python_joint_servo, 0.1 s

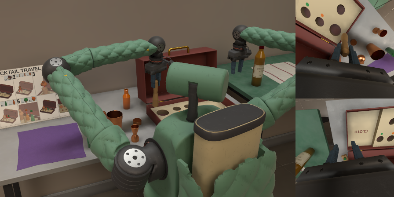R joints 32 123 -23 118 120 -87 12, 453 -636 240, 0 0 -100, 0 100 0, 40. L joints 113 12 -87 105 -67 92 -73, 570 -189 222, 0 1 -100, -22 98 1, 24. Torso joints 447. Base. Camera -773 709 956, 75 -48 -45, -54 -84 0
right.servo_j([0.556, 2.150, -0.407, 2.065, 2.098, -1.522, 0.209])
right.gripper.move(0.040)
left.servo_j([1.965, 0.202, -1.513, 1.829, -1.170, 1.603, -1.278])
left.gripper.move(0.024)
torso.move(0.447)
base.move(0.000, 0.000, 0.000)

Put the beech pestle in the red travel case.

right.servo_j([0.556, 2.150, -0.407, 2.067, 2.097, -1.520, 0.210])
left.servo_j([1.973, 0.114, -1.510, 1.811, -1.169, 1.572, -1.213])
left.gripper.move(0.000)
torso.move(0.448)
